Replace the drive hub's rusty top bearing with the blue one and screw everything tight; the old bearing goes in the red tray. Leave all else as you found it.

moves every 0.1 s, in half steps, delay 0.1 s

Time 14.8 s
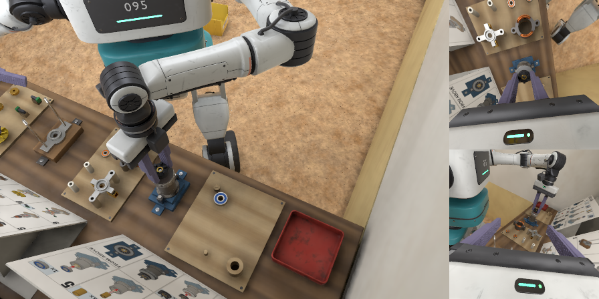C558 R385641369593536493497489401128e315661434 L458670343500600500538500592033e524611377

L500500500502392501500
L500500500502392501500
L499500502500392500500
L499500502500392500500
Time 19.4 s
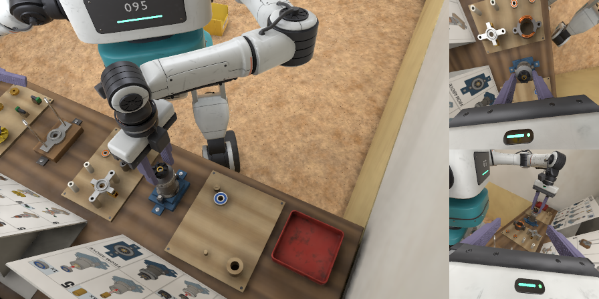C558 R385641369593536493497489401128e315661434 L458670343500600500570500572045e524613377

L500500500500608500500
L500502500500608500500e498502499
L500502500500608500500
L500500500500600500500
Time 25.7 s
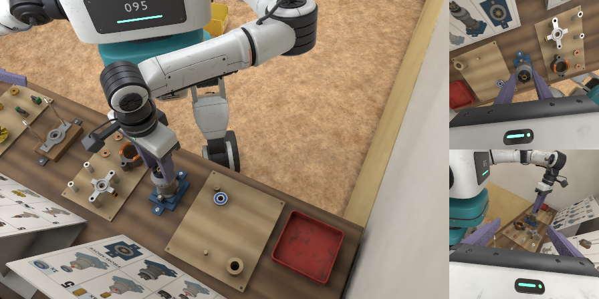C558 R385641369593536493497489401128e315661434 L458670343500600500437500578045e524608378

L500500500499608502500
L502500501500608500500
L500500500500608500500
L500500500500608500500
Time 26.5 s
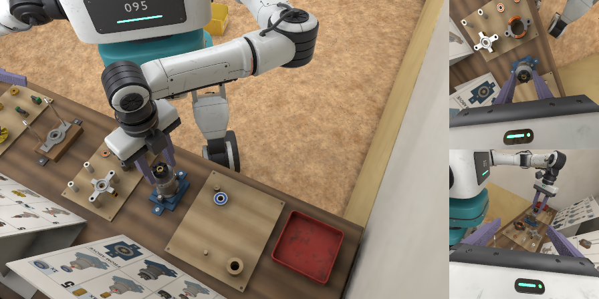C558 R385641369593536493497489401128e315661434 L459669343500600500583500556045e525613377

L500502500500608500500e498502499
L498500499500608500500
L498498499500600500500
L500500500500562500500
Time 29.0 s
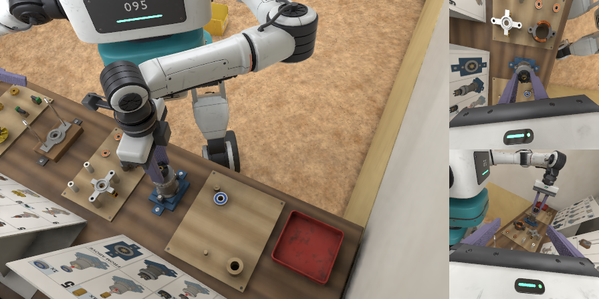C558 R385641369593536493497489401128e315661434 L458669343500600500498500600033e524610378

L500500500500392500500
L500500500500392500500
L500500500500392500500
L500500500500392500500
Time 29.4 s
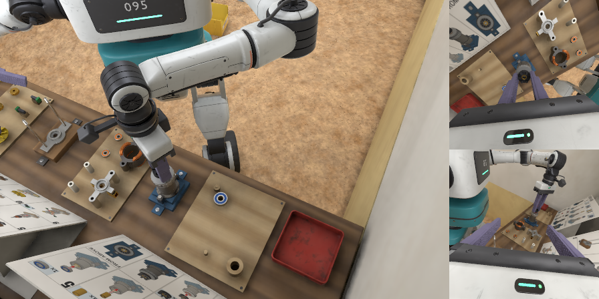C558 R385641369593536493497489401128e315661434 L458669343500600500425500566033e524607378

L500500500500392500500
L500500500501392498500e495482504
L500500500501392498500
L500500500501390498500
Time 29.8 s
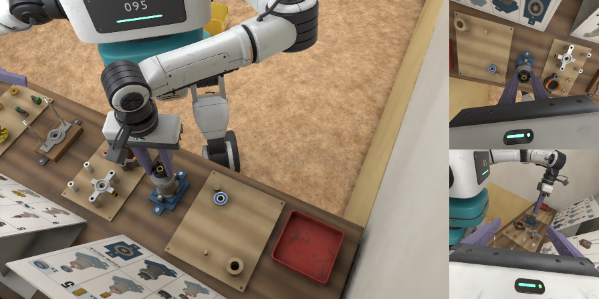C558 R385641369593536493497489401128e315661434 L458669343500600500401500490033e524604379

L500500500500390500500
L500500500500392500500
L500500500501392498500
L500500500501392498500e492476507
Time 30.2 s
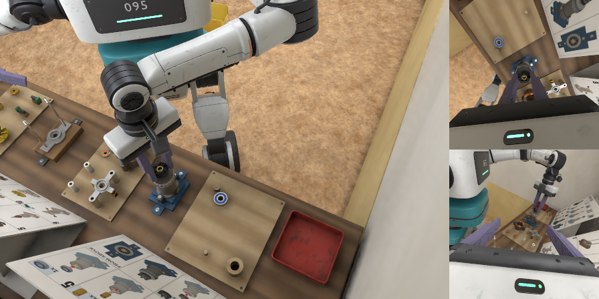C558 R385641369593536493497489401128e315661434 L458669343500600500441500419033e523600380

L500500500500400500500
L500500500500438500500
L500500500500478500500
hold
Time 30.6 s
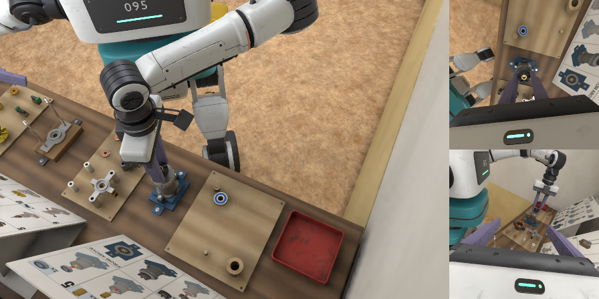C558 R385641369593536493497489401128e315661434 L458669343500600500495500400033e523597381

hold
L500500500500500500514
L500500500500500500512
hold
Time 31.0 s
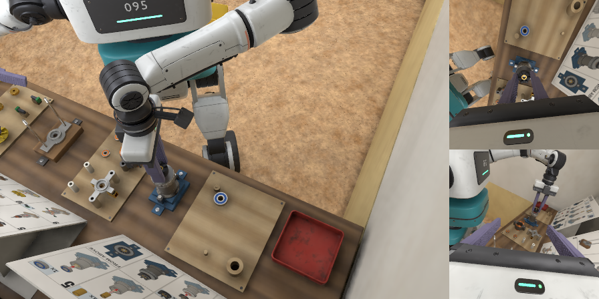C558 R385641369593536493497489401128e315661434 L458669343500600500496500400043e523597381

hold
L500500500500508500500
L500500500500546500500
L500500500500586500500
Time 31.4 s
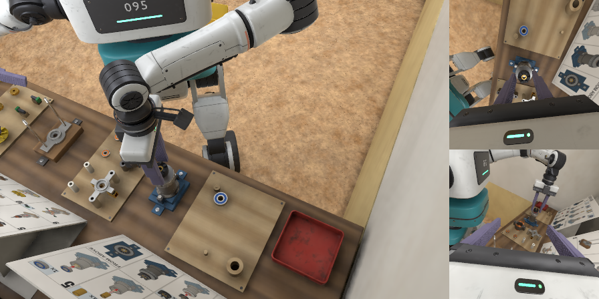C558 R385641369593536493497489401128e315661434 L458669343500600500481500402045e523598381

L500500500500604500500
L500502500500608500500
L500502500500610500500
L500500500500608500500
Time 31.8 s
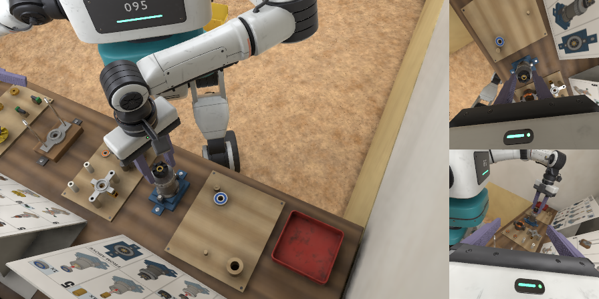C558 R385641369593536493497489401128e315661434 L458669343500600500415500447045e524602380

L500500500500608500500
L500500500500608500500
L500500500500608500500
L500500500500608500500
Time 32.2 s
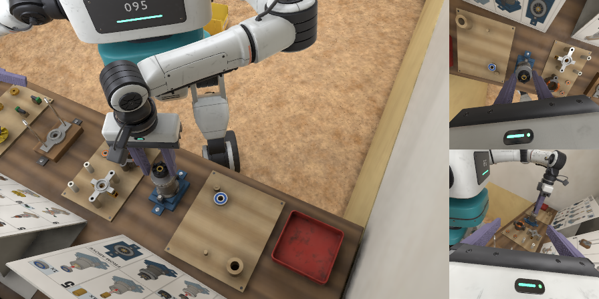C558 R385641369593536493497489401128e315661434 L458669343500600500404500526045e524606379

L500500500500608500500
L500500500500608500500
L500500500500608500500
L500500500500608500500
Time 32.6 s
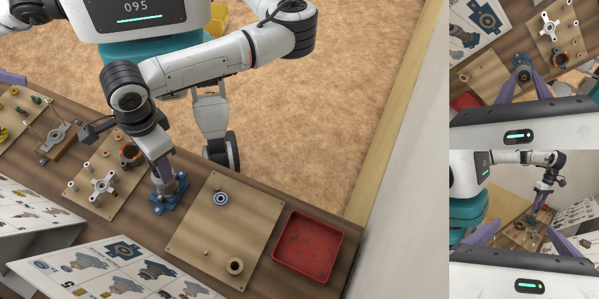C558 R385641369593536493497489401128e315661434 L458669343500600500454500589045e524609378

L500500500500610500500e503508499
L500500500500608500500
L500500500502608501500
L500500500502608501500
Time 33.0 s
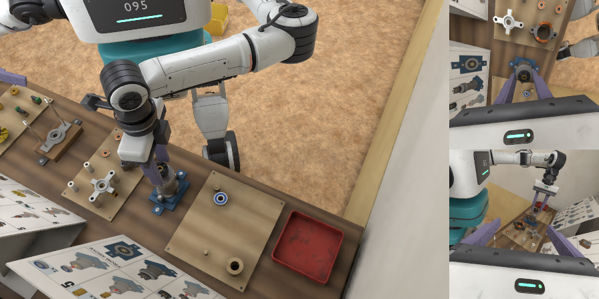C558 R385641369593536493497489401128e315661434 L458669343500600500535500594045e524611377

L500502500500608500500
L500500500500608500500
L500500500500608500500
L500500500500608500500
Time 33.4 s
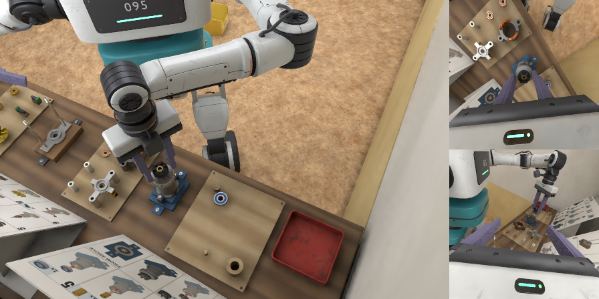C558 R385641369593536493497489401128e315661434 L458669343500600500593500538045e524614377

L500500500500608500500
L500500500500602500500
L500500500500562500500
L500500500500520500500
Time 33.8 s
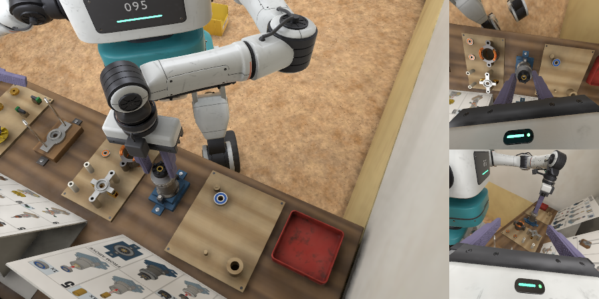C558 R385641369593536493497489401128e315661434 L458669343500600500596500471045e524615377

hold
L500500500500500500500
hold
L500500500500500500460
L500500500500500500460
L500500500500500500460
hold
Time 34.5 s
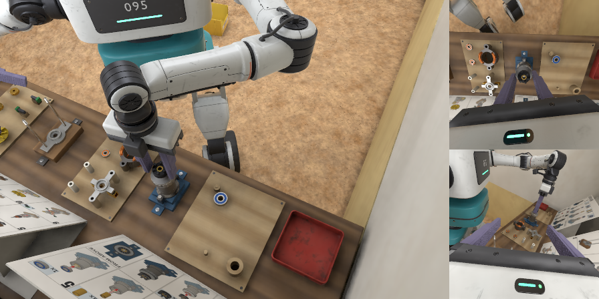C558 R385641369593536493497489401128e315661434 L458669343500600500595500469039e524615376

L500500500500500500467
hold
L500500500500492500500
L500500500500454500500
L500500500500412500500e501486503
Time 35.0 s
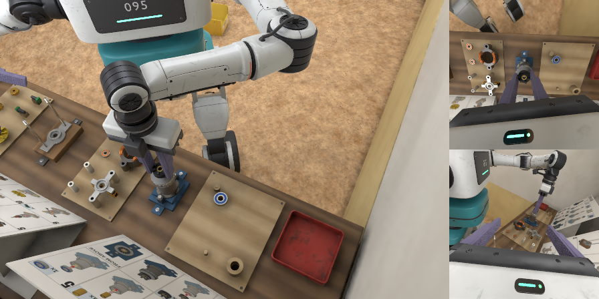C558 R385641369593536493497489401128e315661434 L458669343500600500597500476032e524615377

L500500500500396500500
L500500500500392500500
L500500500500392500500
L500500500500392500500
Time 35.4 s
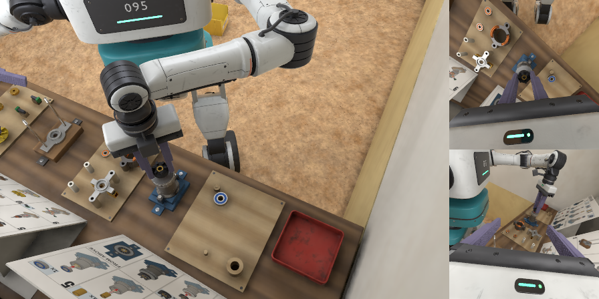C558 R385641369593536493497489401128e315661434 L458669343500600500585500553032e524612377

L500500500500392500500
L500500500500392500500
L500500500500392500500
L500500500500390500500
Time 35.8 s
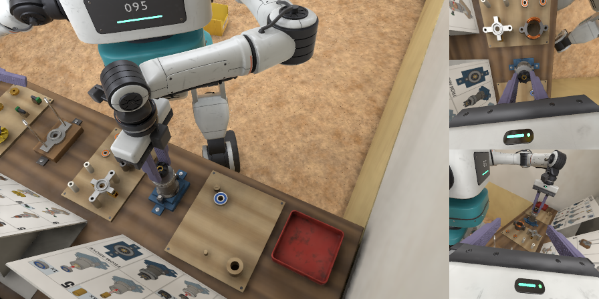C558 R385641369593536493497489401128e315661434 L458669343500600500519500598032e524611378

L500500500501390498500
L500500500501392498500
L500500500500392500500
L500500500500392500500e500482504
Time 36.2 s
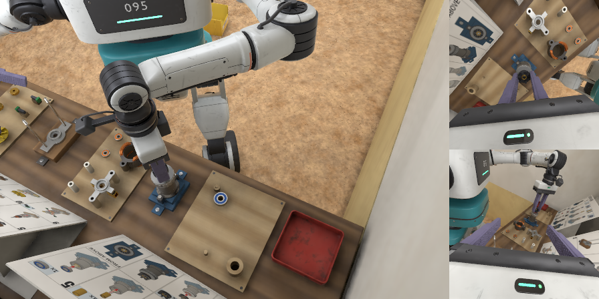C558 R385641369593536493497489401128e315661434 L458669343500600500440500580032e524608378

L500500500500392500500
L500500500501392498500
L500500500501392498500
L500500500500392500500
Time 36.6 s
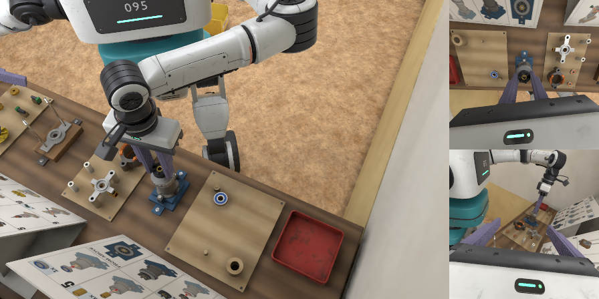C558 R385641369593536493497489401128e315661434 L458669343500600500401500510032e524605379

L500500500500392500500
L500500500500390500500
L500500500500390500500
L499500502500392500500
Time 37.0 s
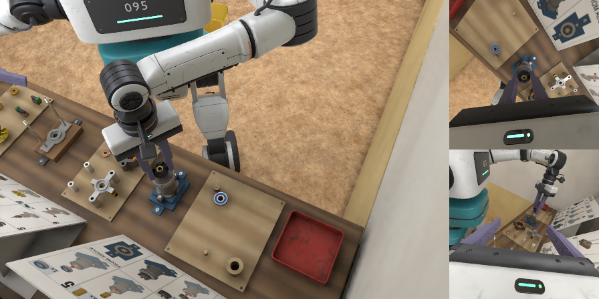C558 R385641369593536493497489401128e315661434 L458669343500600500426500433032e524602380

L500500500500392500500e494476506
L500500500502400501500
L500496500502438501500
L500492500500478500500
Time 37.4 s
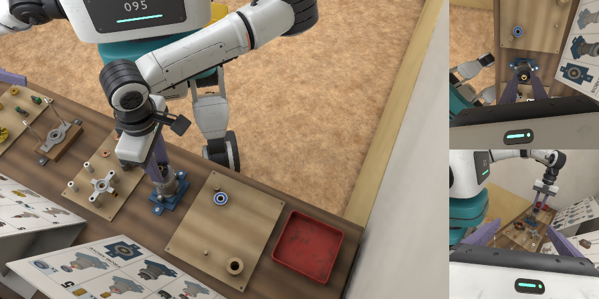C558 R385641369593536493497489401128e315661434 L458669343500600500492500400032e523598381

L500486500
L500482500
L500486500
hold
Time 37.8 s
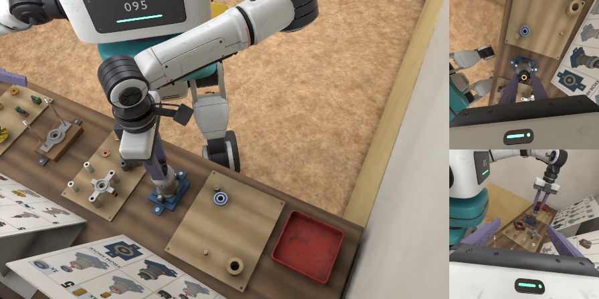C558 R385641369593536493497489401128e315661434 L458666343500600500496500400032e523596382

hold
hold
L515494481500520500500
L534492459500542500500
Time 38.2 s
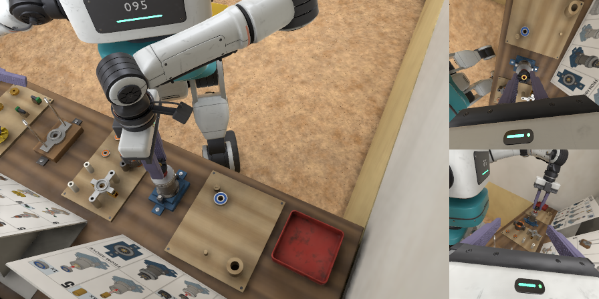C558 R385641369593536493497489401128e315661434 L460665341500600500489500401032e523597382

L547508444500556500500
L551528437500564500500
L549550440500568500500
L541566450498570499500
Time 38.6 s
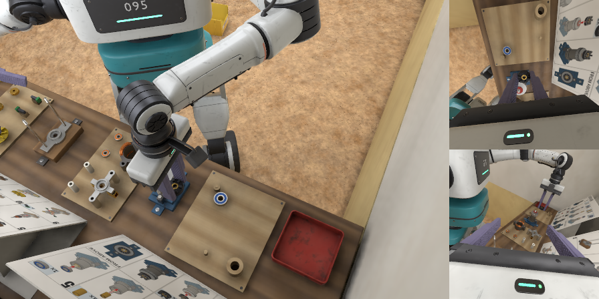C558 R385641369593536493497489401128e315661434 L470671328500600501446501416032e525604379

L529580464496570500500
L517584477497566501500
L508572489498548499500
L502554496498526499500
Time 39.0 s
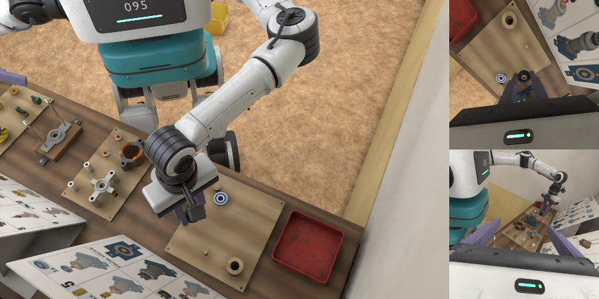C558 R385641369593536493497489401128e315661434 L475688323500600500414500449032e526615377

L500536500499512502500
L500524500
L500512500500500500500
hold
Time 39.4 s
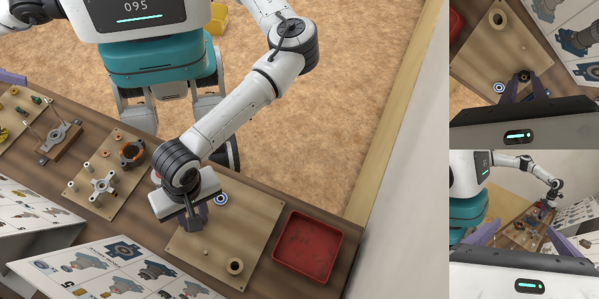C558 R385641369593536493497489401128e315661434 L475693323500600500411500454032e526618377

hold
L499502502500500500514
L499502502500500500513
hold
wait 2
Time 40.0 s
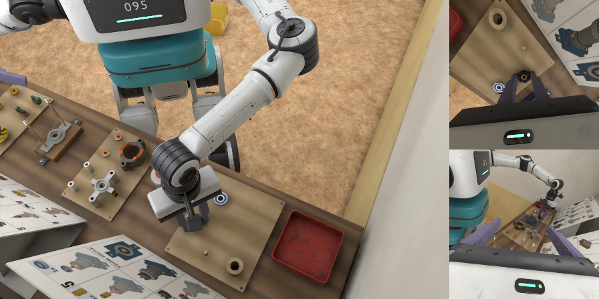C558 R385641369593536493497489401128e315661434 L475694323500600500411500454045e526618377

hold
L501488498
L501466498
L496446503492512502500
L487432507480532507500
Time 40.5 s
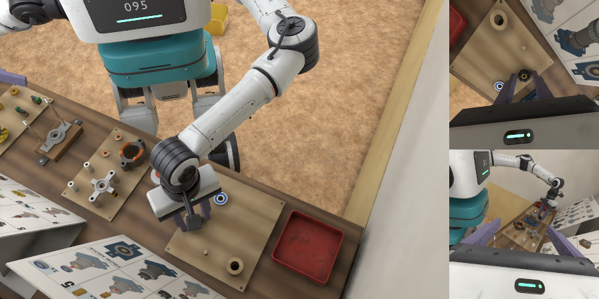C558 R385641369593536493497489401128e315661434 L475689323500600499411499455045e528614378

L479428518470546509500
L470430529465550506500
L464438537462552502500
L459444541462552499500e541466534
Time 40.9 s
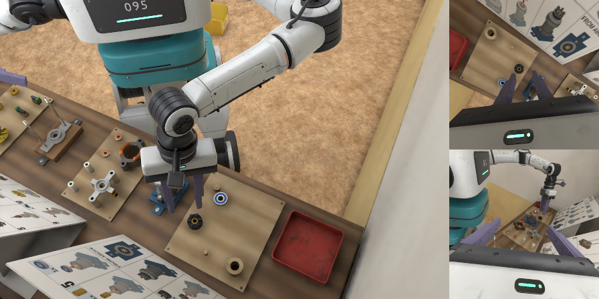C558 R385641369593536493497489401128e315661434 L469673328491597477401488490045e540606385

L456452547461550497500
L453462552460548494500
L462486545464540494500
L477518526478526495500
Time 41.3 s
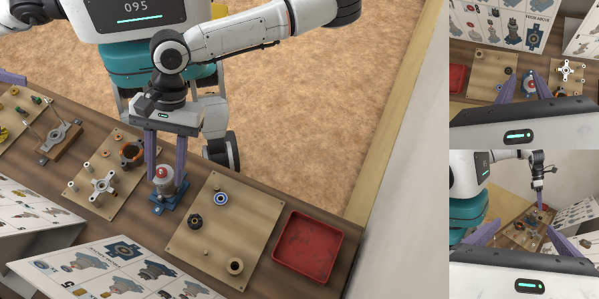C558 R385641369593536493497489401128e315661434 L460664338481586453405495530045e545601390

L490536510490512497500
L495534504
L499520502500502500500
L500508500
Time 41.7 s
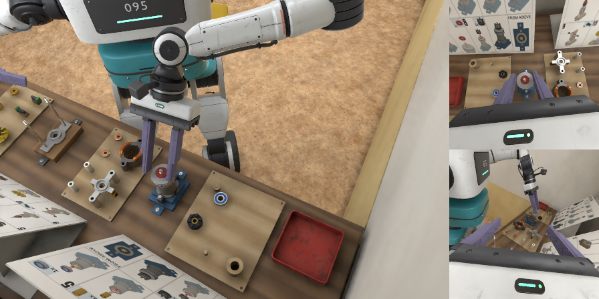C558 R385641369593536493497489401128e315661434 L457670340479583448408500538045e545604389

hold
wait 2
L500500500500500500476
hold
hold
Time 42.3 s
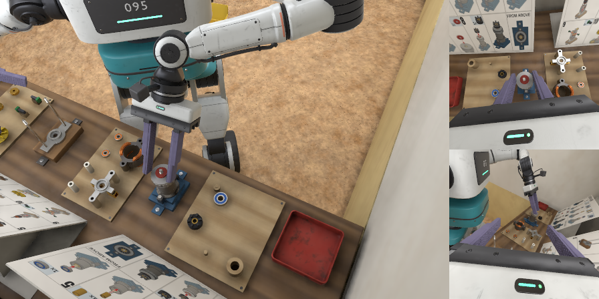C558 R385641369593536493497489401128e315661434 L457671340478583448408500539044e545604389

hold
hold
hold
L502496501500500500495
L503486499
